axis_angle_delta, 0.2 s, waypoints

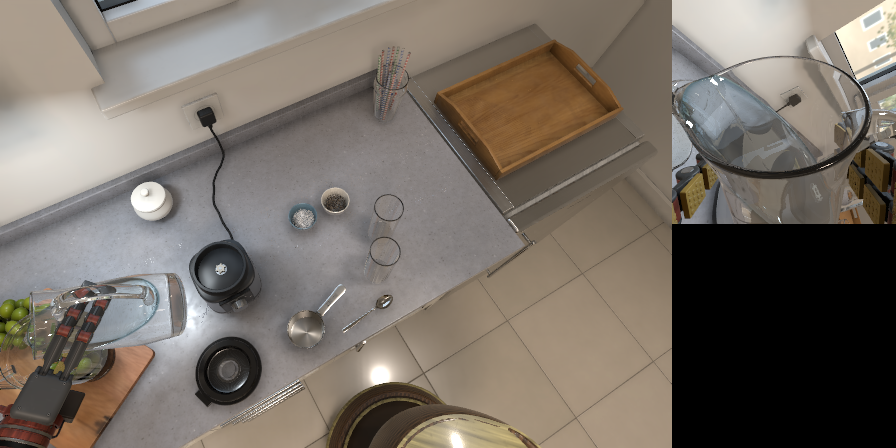R 730 -143 274, 16 -94 -30, -41 -34 85, 105. Camera 339 -102 964, 7 -39 -92, -96 -27 4

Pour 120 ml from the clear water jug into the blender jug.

position: -0.1 0.1 0.4; rotation: -0.40 0.92 0.02 1.4; gripper: 9.6
